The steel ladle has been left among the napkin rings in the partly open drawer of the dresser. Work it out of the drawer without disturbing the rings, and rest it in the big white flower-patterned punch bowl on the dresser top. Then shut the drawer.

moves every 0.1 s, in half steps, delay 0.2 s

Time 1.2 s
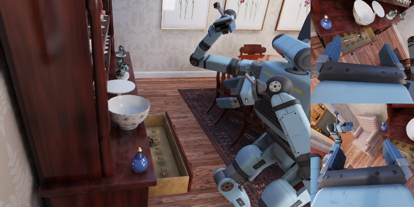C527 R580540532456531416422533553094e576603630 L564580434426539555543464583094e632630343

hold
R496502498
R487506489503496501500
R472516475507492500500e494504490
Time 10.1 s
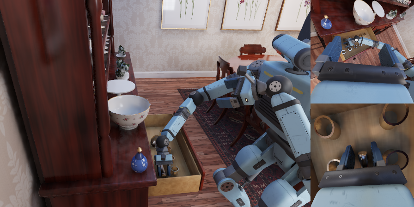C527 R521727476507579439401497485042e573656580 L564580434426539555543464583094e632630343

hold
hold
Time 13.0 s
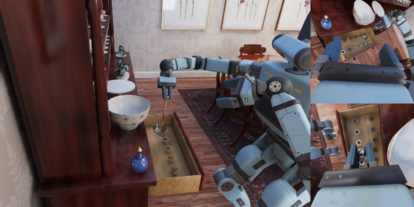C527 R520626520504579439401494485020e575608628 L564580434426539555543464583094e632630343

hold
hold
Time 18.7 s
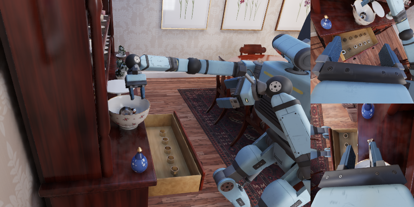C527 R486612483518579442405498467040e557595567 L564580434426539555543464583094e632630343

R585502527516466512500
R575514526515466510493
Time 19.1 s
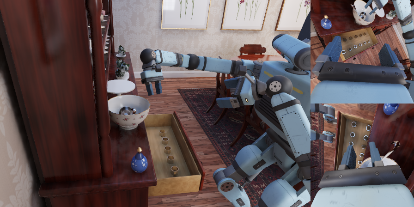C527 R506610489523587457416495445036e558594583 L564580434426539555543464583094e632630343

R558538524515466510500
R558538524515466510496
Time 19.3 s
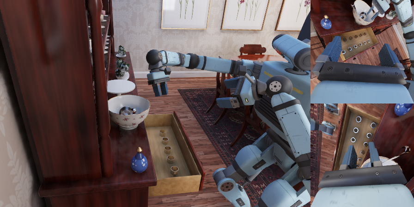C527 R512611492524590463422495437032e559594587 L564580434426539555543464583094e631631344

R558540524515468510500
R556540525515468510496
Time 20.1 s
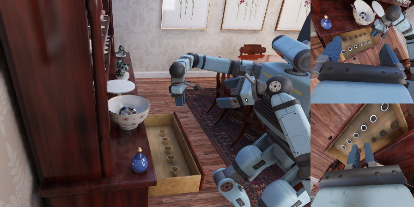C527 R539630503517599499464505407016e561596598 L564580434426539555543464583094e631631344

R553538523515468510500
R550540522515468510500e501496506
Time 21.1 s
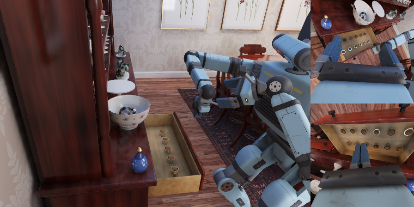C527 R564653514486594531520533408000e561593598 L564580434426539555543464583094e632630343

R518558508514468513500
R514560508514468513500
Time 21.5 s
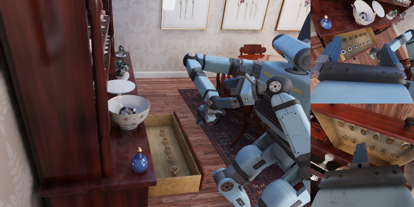C527 R569666517470588536539546420000e560597593 L564580434426539555543464583094e632630343

R512562505516468512500
R512562505514468513500
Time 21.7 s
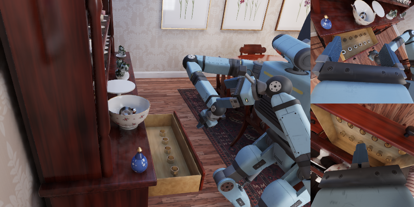C527 R570673517462585537546552428000e559599590 L564580434426539555543464583094e632630343

R509562504513468511500
R509562504515468510500
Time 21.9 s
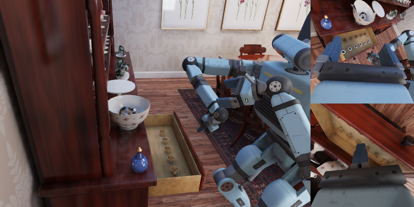C527 R571680518454581537552558438000e558601585 L564580434426539555543464583094e632630343

R510562506516468512500
R509562504516468512500
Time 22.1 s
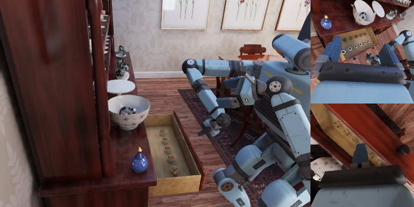C527 R572687518446577535557564448000e558604581 L564580434426539555543464583094e632630343

R505570501513470511500
R498580501512472509500
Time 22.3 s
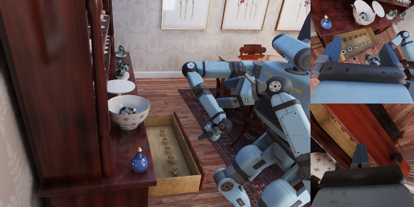C527 R573692519440573533559568456000e557606575 L564580434426539555543464583094e632630343

R485580497508482507500
R476570495504492502500e506540483
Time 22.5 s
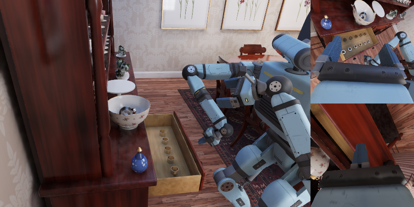C527 R574701519432567529561574470000e557610570 L564580434426539555543464583094e632630343

R482550497e505532497
R487528498
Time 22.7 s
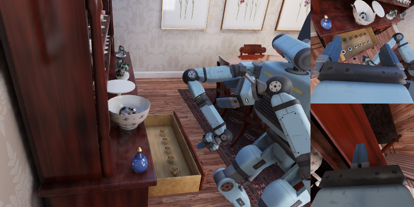C527 R572710519428564526560577478000e558615565 L564580434426539555543464583094e632630343

hold
hold
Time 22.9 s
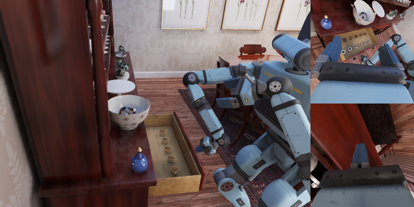C527 R570715519428564525561577479000e559618565 L564580434426539555543464583094e632630343

R500500500
hold
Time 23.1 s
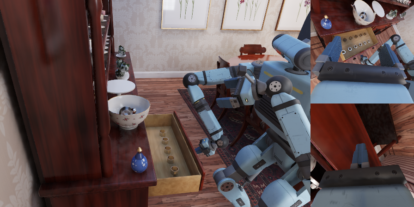C527 R569718518428564525561577479000e559619565 L564580434426539555543464583094e632630343

R498500501
R487500498
R475500496
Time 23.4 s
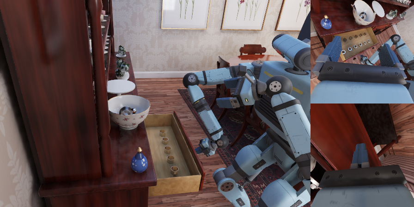C527 R569718518428564525561577479000e559619565 L564580434426539555543464583094e632630343

R464500493
R456500491
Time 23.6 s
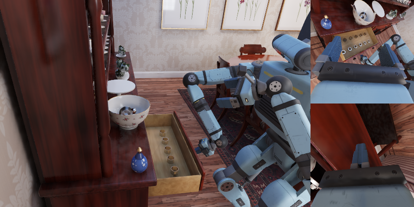C527 R567718518428564525561577479000e559619565 L564580434426539555543464583094e632630343

R437500488
R419500485
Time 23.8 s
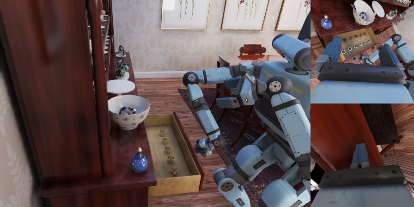C527 R563718518428564525561576479000e558617565 L564580434426539555543464583094e632630343

R409500483e498486508
R408500484e498488508
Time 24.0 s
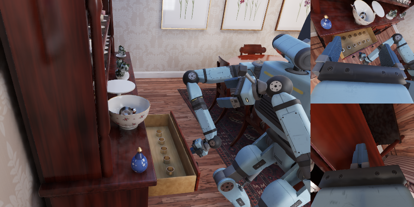C527 R556718516428565525561576479000e558616565 L565580434426539555543464583094e632630343

R409498483e499492505
R409498483e501516522
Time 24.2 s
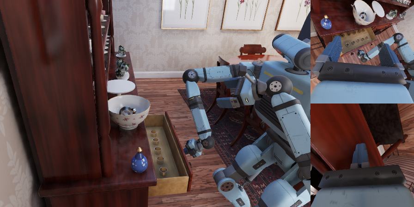C527 R546718515428565525561576479000e558614566 L564580434426539555543464583094e632630343

R409498483e502520520
R410500485e501506502
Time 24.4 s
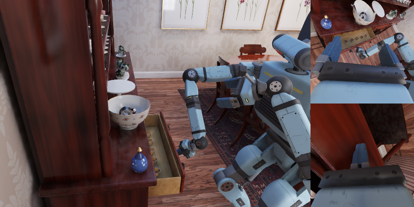C527 R536718513428565525561576479000e558613567 L565580434426539555543464583094e632630343

R409500483e501504490
R410500485e502506483
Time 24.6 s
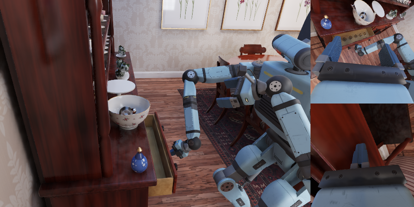C527 R526718512428565525561576479000e558616569 L564580435426539555543464583094e632630343

R412500484e502506480
R418500486
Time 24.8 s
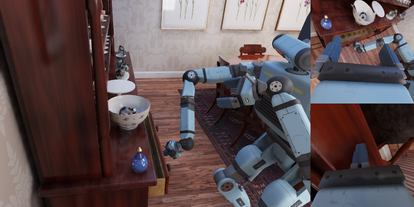C527 R519718510428565525561576479000e558616568 L565580434426539555543464583094e632630343

R433500488
R451500491
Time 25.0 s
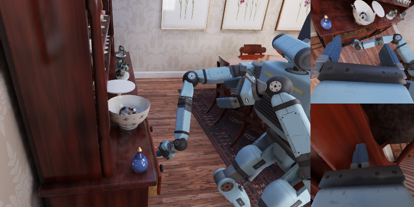C527 R509718509428565525561576479000e558617566 L565580434426539555543464583094e632630343

R469500495
R477500497
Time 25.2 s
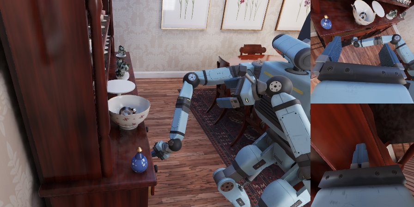C527 R500718507428565525561576479000e559618563 L564580434426539555543464583094e632630343

R480500498
R482500497
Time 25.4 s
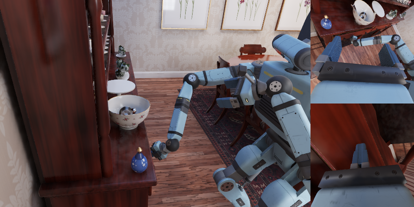C527 R497718507428565525561576479000e559619562 L564580434426539555543464583094e632630343

hold
R495500499
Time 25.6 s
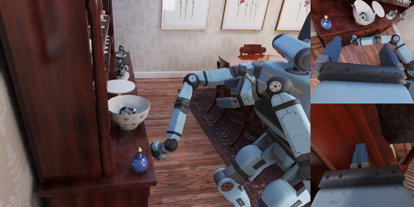C527 R495718507428565525561576479000e559619561 L564580434426539555543464583094e632630343

hold
hold
R510498501500498500510
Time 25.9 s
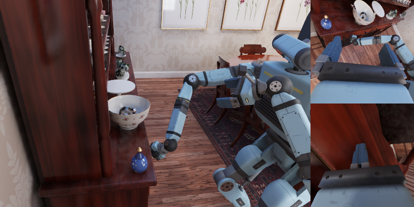C527 R495718507428565525561576479000e559620561 L565580434426539555543464583094e632630343

R528494504500498500526
R552488509
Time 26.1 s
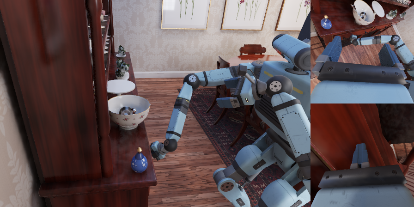C527 R495718507428565525561576479000e559620561 L565580434426539555543464583094e632630343

R567476512501500502540
R575466514500502500540
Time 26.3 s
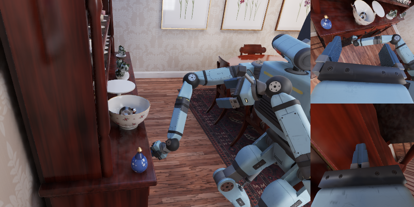C527 R499717507428565525561576479000e559618563 L564580434426539555543464583094e632630343

R574460515500502500540
R563464512500500500540
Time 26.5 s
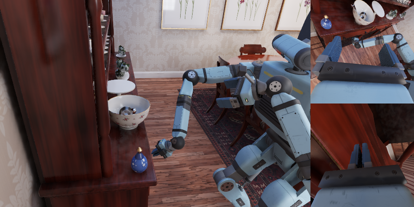C527 R507714508427564525561577480016e558615565 L564580434426539555543464583094e632630343

R552470509500500500540
R534480506500500500528
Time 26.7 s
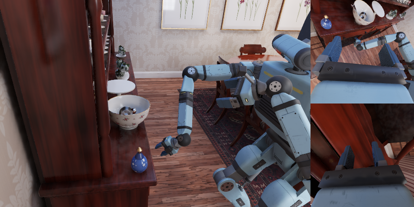C527 R515709510427564525561577479056e557610568 L564580434426539555543464583094e632630343

R518490503
R508496502
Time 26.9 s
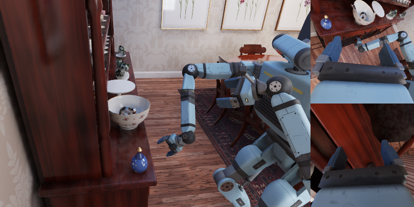C527 R520706511427564524561577479094e557607570 L564580434426539555543464583094e632630343

hold
R500500500
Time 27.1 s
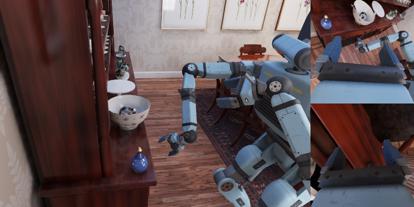C527 R521705511427564524561577479094e557606571 L564580434426539555543464583094e632630343

hold
hold
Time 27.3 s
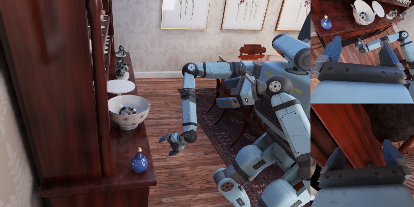C527 R521705511427564524561577479094e557606571 L564580434426539555543464583094e632630343

hold
hold
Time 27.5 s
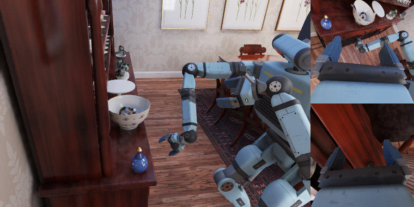C527 R521705511427564524561577479094e557606571 L564580434426539555543464583094e632630343

hold
hold
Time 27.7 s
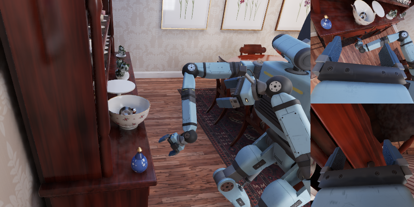C527 R521705511427564525561577479094e557606571 L564580434426539555543464583094e632630343

hold
hold
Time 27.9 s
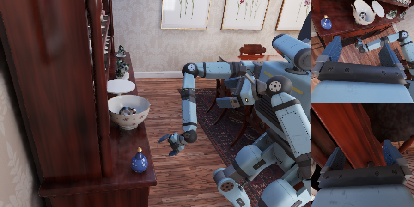C527 R521705511427564525561577479094e557606571 L564580434426539555543464583094e632630343

done
